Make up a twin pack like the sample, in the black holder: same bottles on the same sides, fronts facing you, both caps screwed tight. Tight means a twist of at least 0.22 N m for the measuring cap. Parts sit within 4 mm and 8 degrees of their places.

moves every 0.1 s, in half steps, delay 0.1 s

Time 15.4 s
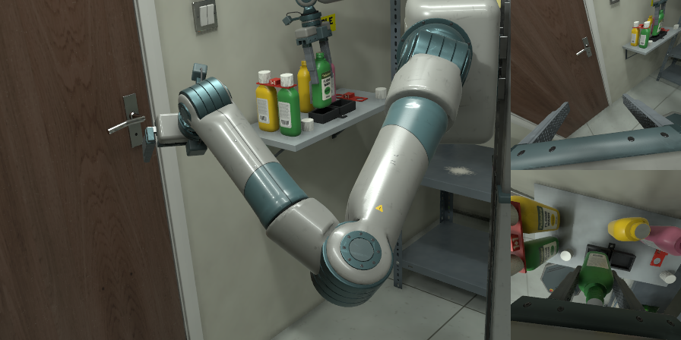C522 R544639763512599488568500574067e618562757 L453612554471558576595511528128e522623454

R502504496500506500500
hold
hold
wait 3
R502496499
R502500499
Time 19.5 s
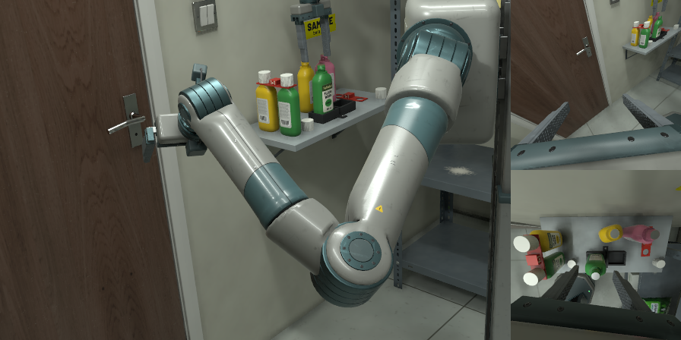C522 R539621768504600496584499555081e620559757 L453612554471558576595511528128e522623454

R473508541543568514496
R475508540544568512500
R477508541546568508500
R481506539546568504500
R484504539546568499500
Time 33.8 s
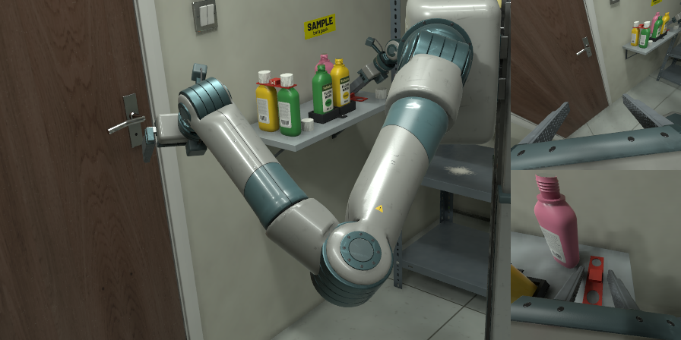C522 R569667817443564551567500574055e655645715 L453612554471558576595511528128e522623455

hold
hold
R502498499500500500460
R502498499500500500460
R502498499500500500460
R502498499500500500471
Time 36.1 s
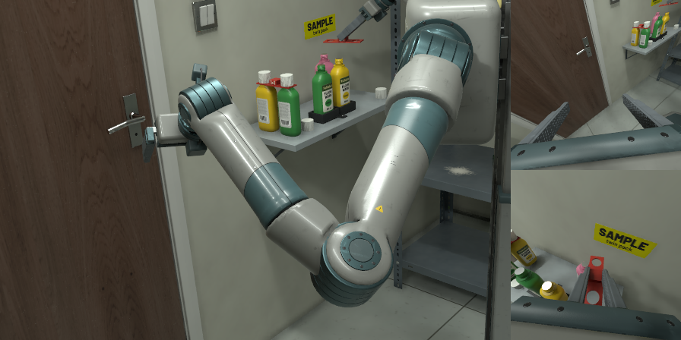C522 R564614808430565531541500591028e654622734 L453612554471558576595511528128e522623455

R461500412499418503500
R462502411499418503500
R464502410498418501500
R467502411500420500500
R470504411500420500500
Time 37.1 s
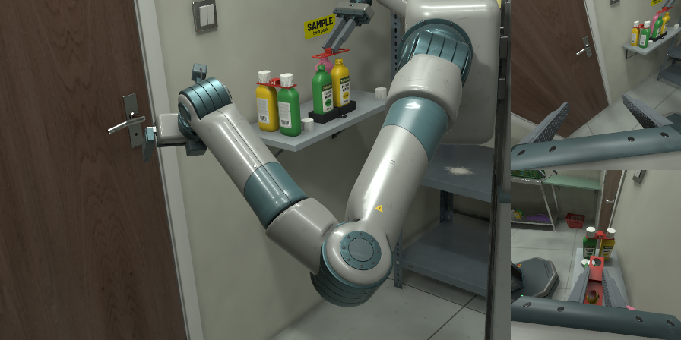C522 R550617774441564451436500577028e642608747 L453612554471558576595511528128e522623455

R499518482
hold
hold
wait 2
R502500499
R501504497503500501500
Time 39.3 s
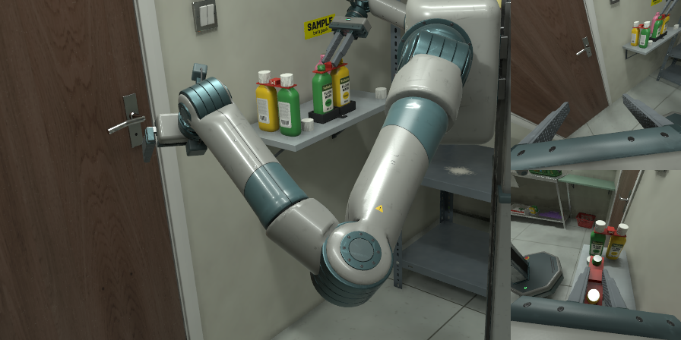C522 R549627771445564446429499571028e640609747 L453612554471558576595511528128e522623454

hold
hold
hold
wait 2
R509474504
R519452512502504499500
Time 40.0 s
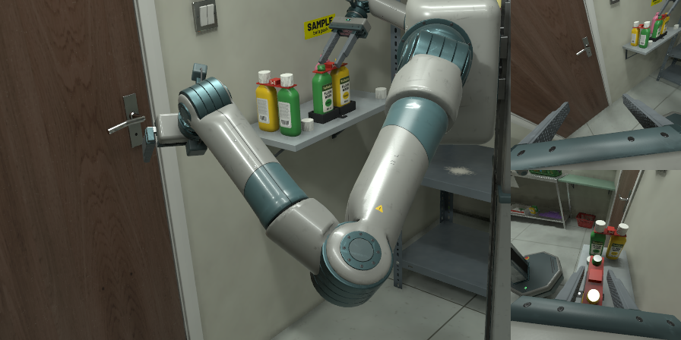C522 R549628771445564446429500571053e640610747 L453612554471558576595511528128e522623454

R537444532502518499500
R557456548500536500504e536510482
R574482561498556501500e558538460
R584508569500568500500
R590526575500576500500
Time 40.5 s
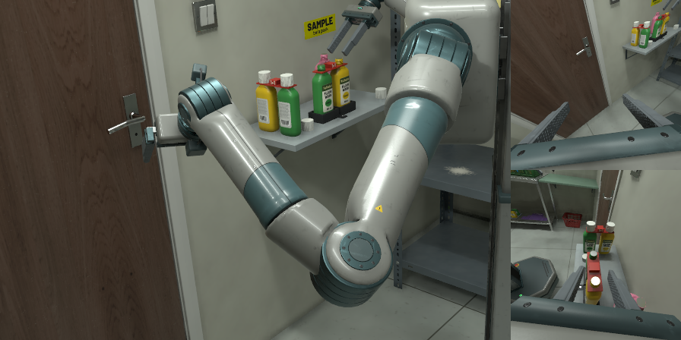C522 R559620779435564459446500584057e645611745 L453612554471558576595511528128e522623454

R591534577500580500504
R593536578500580500500
R596534579500580500500
R600534578500580500500
R602538577500580500500
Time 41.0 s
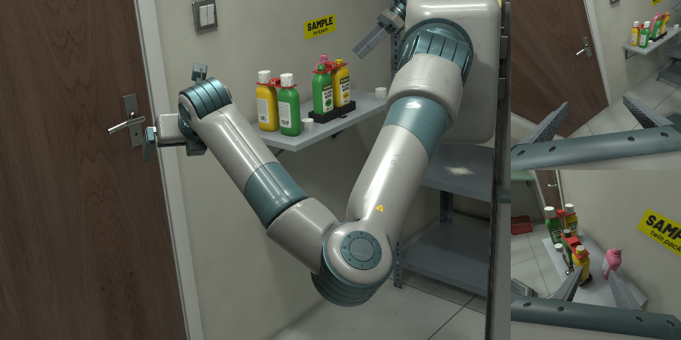C522 R577627796423564500499500600061e658625730 L453612554471558576595511528128e522623455

R600550574500578500500
R592566567500572500500
R570590550500554500500
R543608531502534499500
R522606515
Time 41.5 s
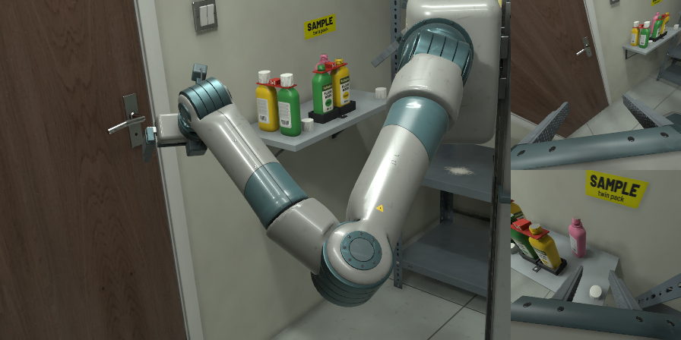C522 R595641810432564535546501589061e666635716 L453612554471558576595511528128e522623455

R509588504
R504556500
hold
hold
hold
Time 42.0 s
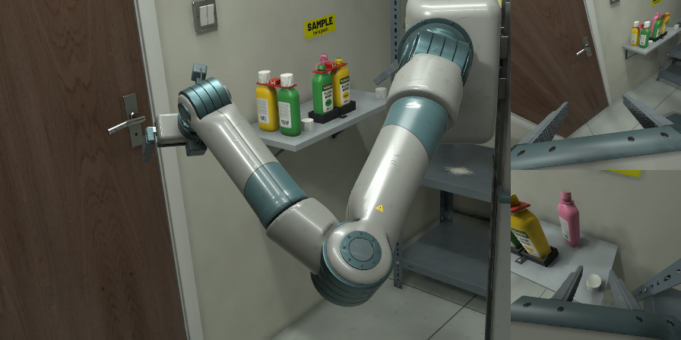C522 R596655811434564539550500586061e665643710 L453612554471558576595511528128e522623455

hold
R502516499e491512496
R502532499
R501546497
R501548497
R502542499
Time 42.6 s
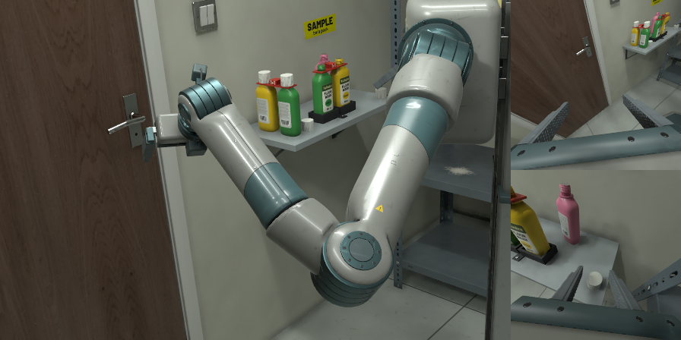C522 R596659811434564539550500586061e663645708 L453612554471558576595511528128e522623455

R502534499
R502522499
hold
hold
hold
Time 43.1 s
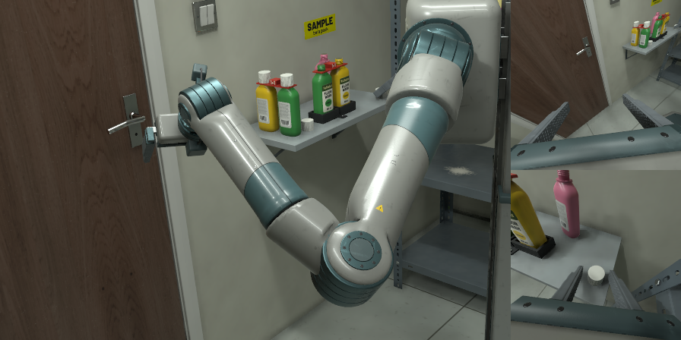C522 R596666811434564539550500586061e662647706 L453612554471558576595511528128e522623455

hold
R502498499501500502460
R502498499500500500460
R502498499500500500460
R502498499500500500490
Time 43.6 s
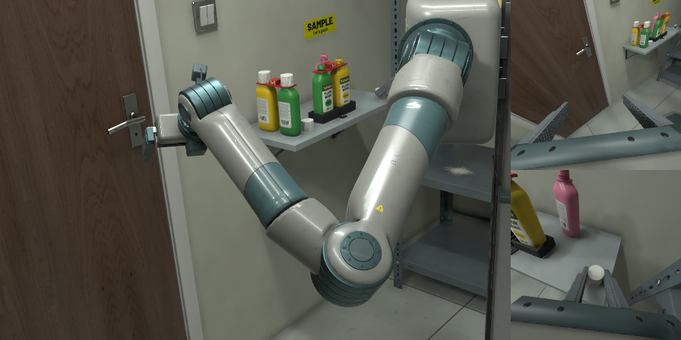C522 R596666811434564539550500586036e662647706 L453612554471558576595511528128e522623455

R502484499500500500490
R502456499500500500490
R502422499
R502392499e513462531
R497374495500498500500
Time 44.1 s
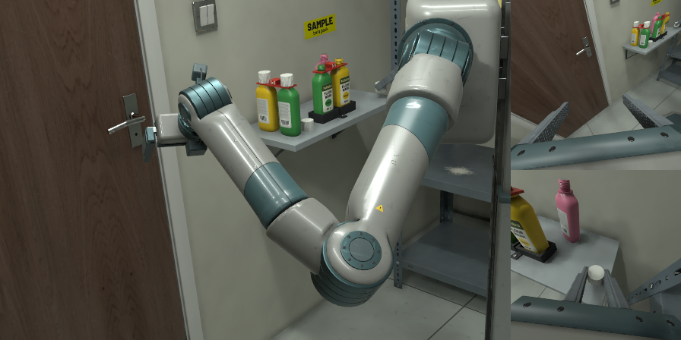C522 R596659811434564539551500586036e664645708 L453612554471558576595511528128e522623455

R490362490501496502500
R469370474499488503500
R443388452498478501500
R416408435500468500500
R400426422500460500500
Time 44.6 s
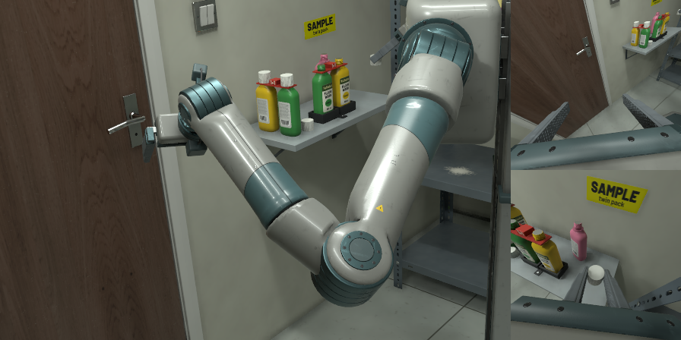C522 R590634806431564534544500590036e666635716 L453612554471558576595511528128e522623455

R393436414500458500500
R391442411500456500500
R394444411500456500500
R396446415498458501500
R411462426498464501500
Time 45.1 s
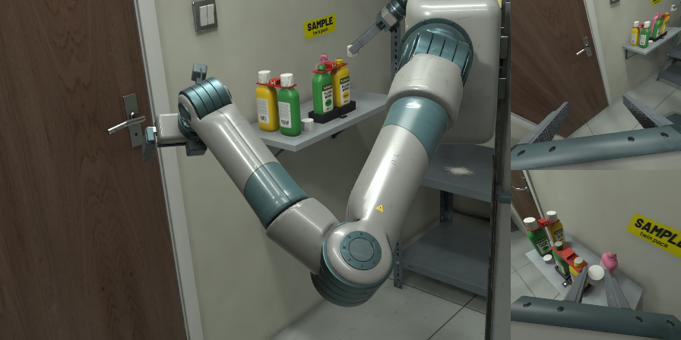C522 R568621789425565513516499599036e662628726 L453612554471558576595511528128e522623455

R433488444498472501500
R460504463
R482506480501492502500
R495502491501496502500
hold
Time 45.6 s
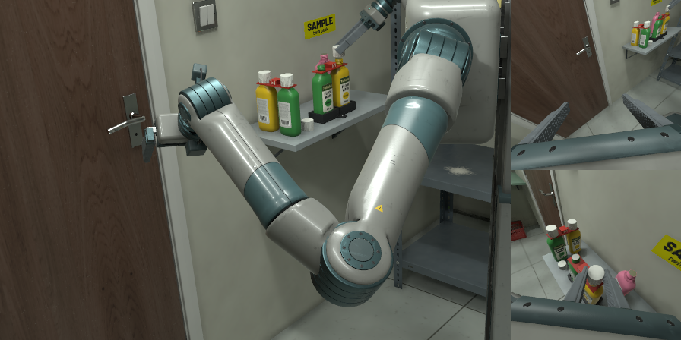C522 R557619780424565501501500600036e657625731 L453612554471558576595511528128e522623455

hold
hold
R502500499
R502504499
R502508499
R502510499
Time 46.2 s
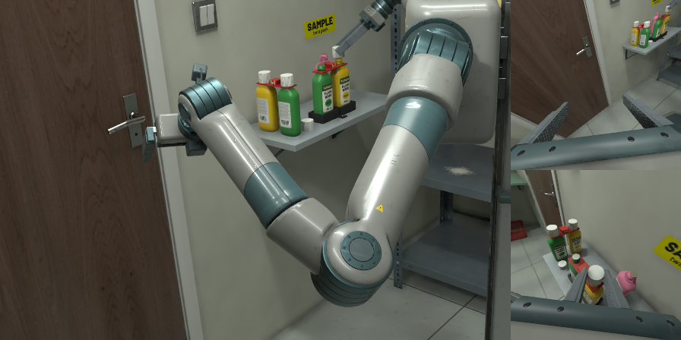C522 R557620780424564500500500600036e657625731 L453612554471558576595511528128e522623455

R502510499
R502510499
R502510499
R502512499
hold
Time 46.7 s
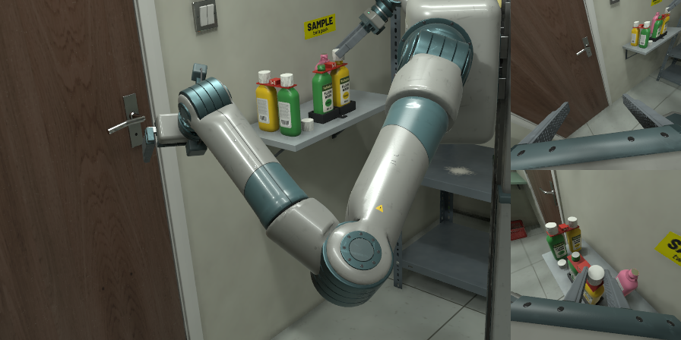C522 R557622780424564500500500600036e657626730 L453612554471558576595511528128e522623455

R502504499
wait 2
R502498499
hold
R502498499500500500515
hold
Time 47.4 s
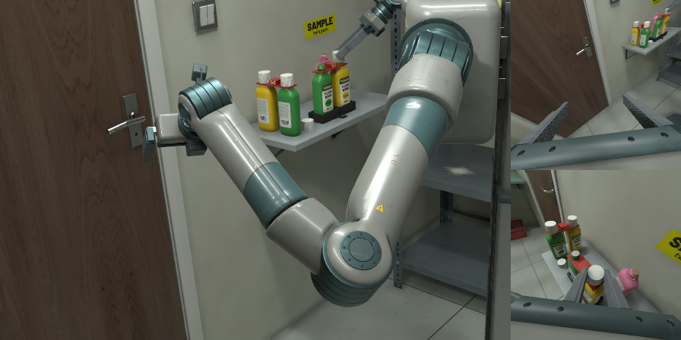C522 R557623780424565500500500600036e658627729 L453612554471558576595511528128e522623455

hold
hold
R501498497500498500500
R502496496502486492500
R501496495503472482500
R501494495505454469500
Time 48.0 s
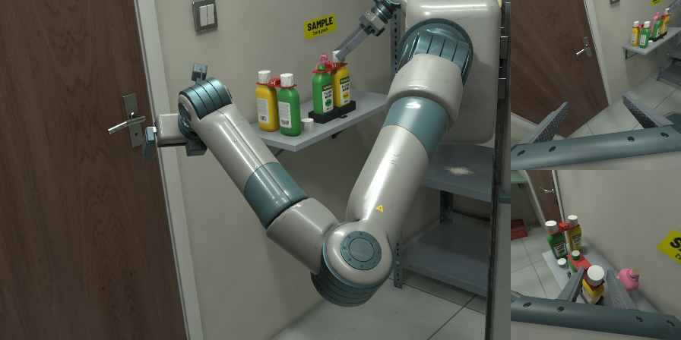C522 R557623780424565499498500600051e657626730 L453612554471558576595511528128e522623455

R501492495509440460500
R503492494513430455500
R506492494519426452500
R509494495524424454500
R510496497528424456500
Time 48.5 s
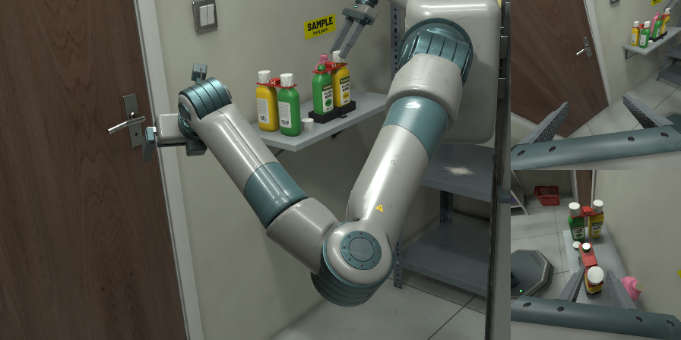C522 R557623779449583478458498591051e649605745 L453612554471558576595511528128e522623455

R510498497533426460500
R509500499537426465500
R507502500539426468500
R506502503541428472500
R504500502536438479500
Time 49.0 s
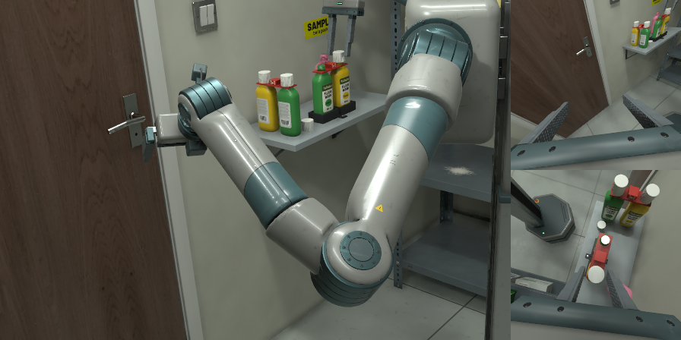C522 R558623779486598483417498556051e638587753 L453612554471558576595511528128e522623454

R504500502529452486500
R503498501518470492500
hold
hold
hold
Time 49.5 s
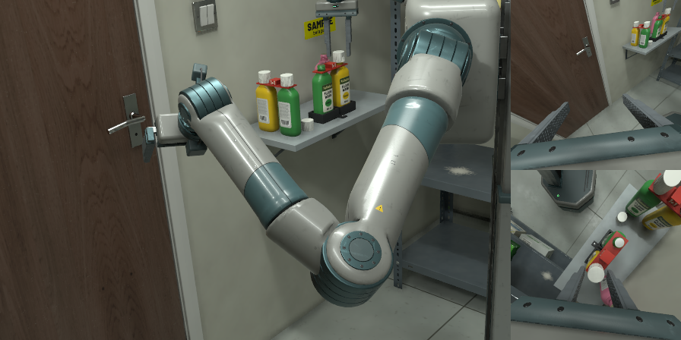C522 R559623780500600499404500527051e635584754 L453612554471558576595511528128e522623454

hold
hold
R502498496500500500460
R502498496502500499460
R501498497502500499463
hold
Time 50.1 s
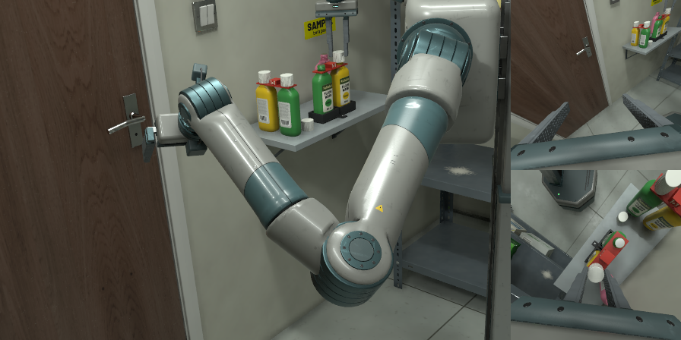C522 R559623780500600500403500526036e635584754 L453612554471558576595511528128e522623454

R502498499500508500500
R502498499500544500500
R503498498500586500500
R503498498500616500500
R502498496501630502500
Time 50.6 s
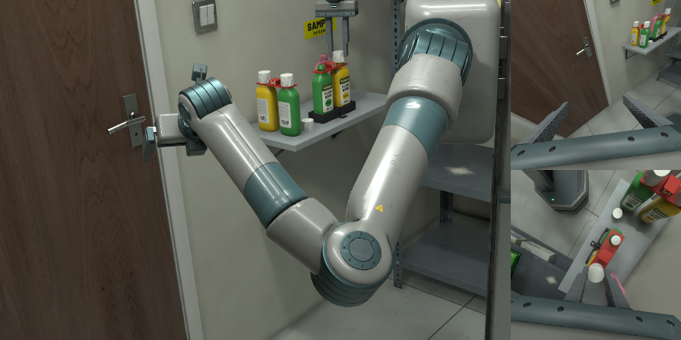C522 R559623780500600500411500545036e635584754 L453612554471558576595511528128e522623454

R501498497500634500500e498496501
R501498497500636500500
R501498497500638500500
R501498497500638500500
R502498499500638500500e498496501
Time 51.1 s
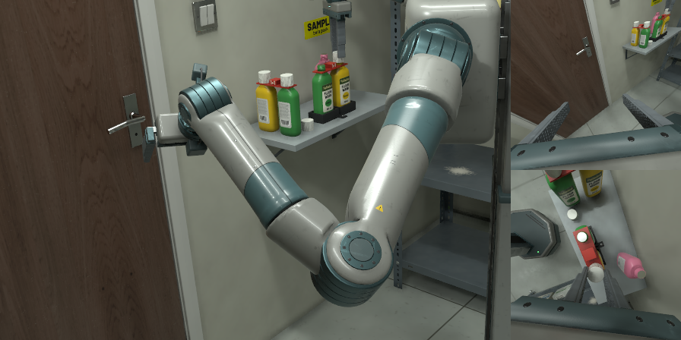C522 R559624780500600500484500599036e635584754 L453612554471558576595511528128e522623454

R503498498500638500500
R503498498500638500500
R502498496500638500500
R501498497500638500500e498496501
R501498497500638500500
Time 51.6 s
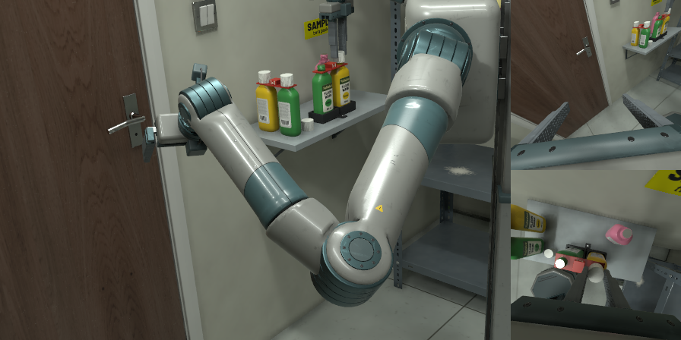C522 R559624780500600500573500568036e635585754 L453612554471558576595511528128e522623454

R501498497500638500500
R501498497500638500500
R502498496500638500500e498496501
R503498498500638500500
R502498496500638500500
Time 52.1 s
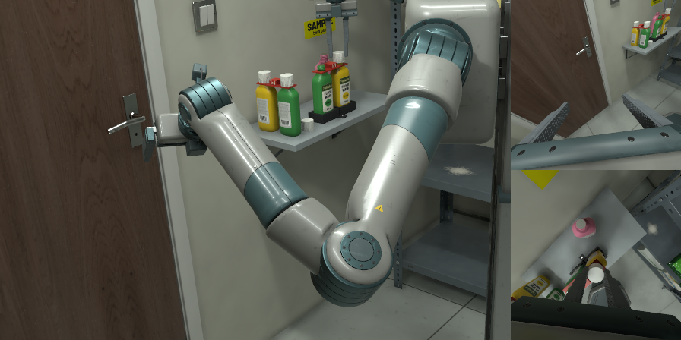C522 R559624780500600500597500477036e635584754 L453612554471558576595511528128e522623454

R501498497500638500500
R501498497500638500500e498496501
R502498499500632500500
R502498499500606500500
R502498499500576500510
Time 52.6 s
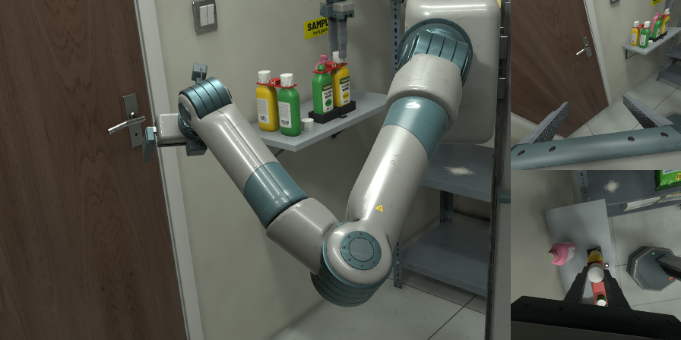C522 R559624780500600500536500407036e635584754 L453612554471558576595511528128e522623454

R502498496500544500500
R502498496500512500500
R502498496500460500500
R502498499500412500500e504494500
R502498499500378500500
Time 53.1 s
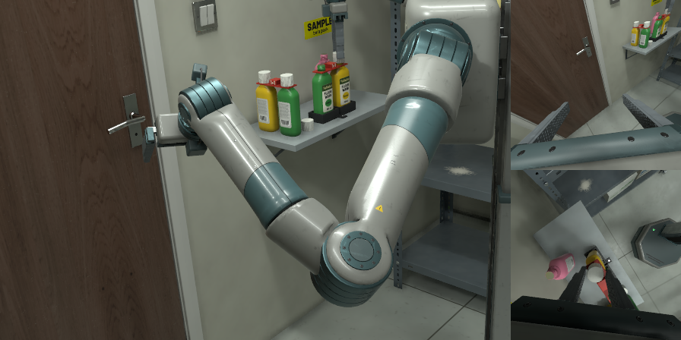C522 R559624780500600500510500400046e635585754 L453612554471558576595511528128e522623454

R502498499500362500500
R502498499500356500500
R502498499500354500500
R502498499500354500500
R502498499500354500500
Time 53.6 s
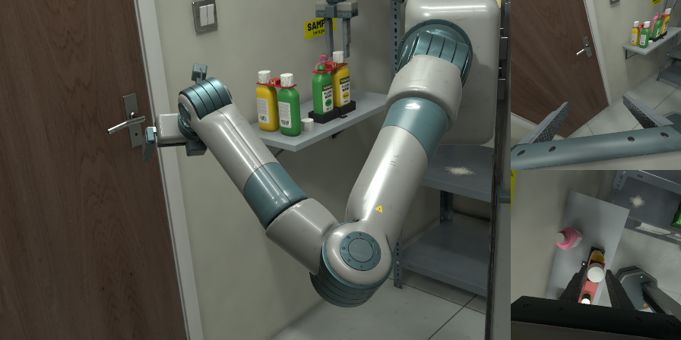C522 R559624780500600500586500449046e635584754 L453612554471558576595511528128e522623454

R501498497500356500500e500496500
R501498497500356500500
R501498497500354500500
R503498498500354500500
R503498498500354500500
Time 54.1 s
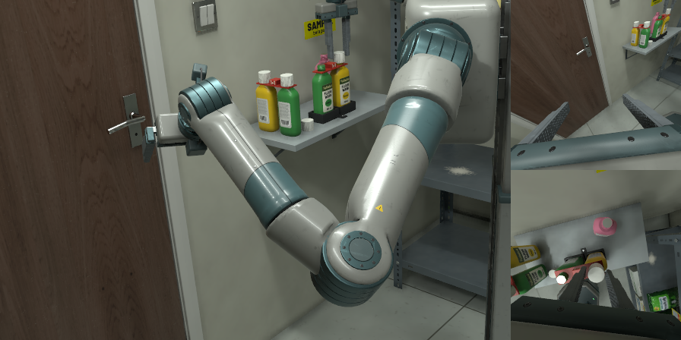C522 R559624780500600500588500547046e635584754 L453612554471558576595511528128e522623454

R502498499500354500500e504494500
R502498499500354500500
R501496497500354500500
R501496497500356500500
R502498499500356500500
